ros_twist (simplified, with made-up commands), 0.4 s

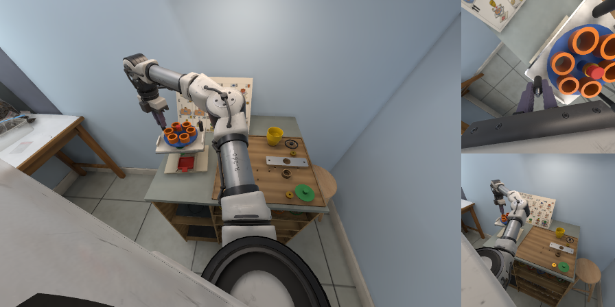R 614 530 995, 1 0 -100, -15 -99 0, 17. Base. Camera 242 33 1399, 61 28 -74, 41 -91 0

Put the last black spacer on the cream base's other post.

twist: {linear: {x: -0.001, y: -0.001, z: -0.028}, angular: {x: 0.00, y: 0.00, z: 0.00}}
gripper: {position: 0.009}
cmd_vel: {linear: {x: 0.000, y: 0.000}, angular: {z: 0.000}}
